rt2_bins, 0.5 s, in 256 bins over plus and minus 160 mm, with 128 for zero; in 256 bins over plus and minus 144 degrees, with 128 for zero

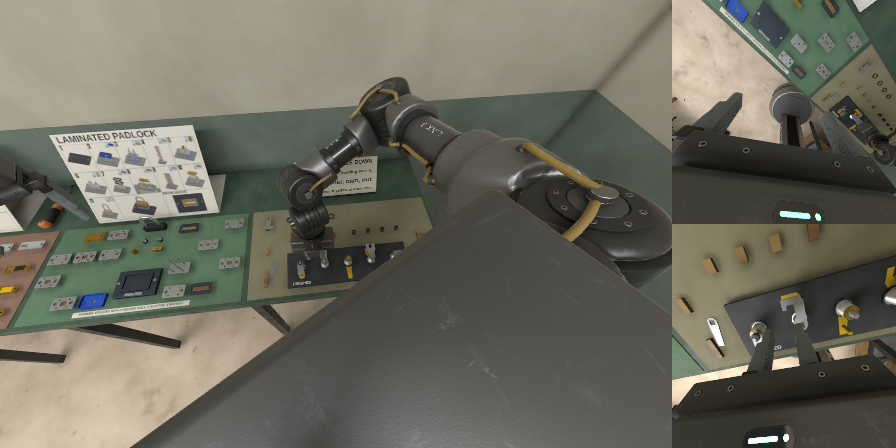R 397 -174 75, 0 0 -100, -51 -86 0, 28. L 549 228 407, 0 0 -100, 0 -100 0, 110. Head -36 58. Camera 106 -41 745, 43 -31 -85, -58 -81 0

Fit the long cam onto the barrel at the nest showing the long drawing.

0 179 193 128 128 128 121 190 128 128 128 128 128 128 0 128 128
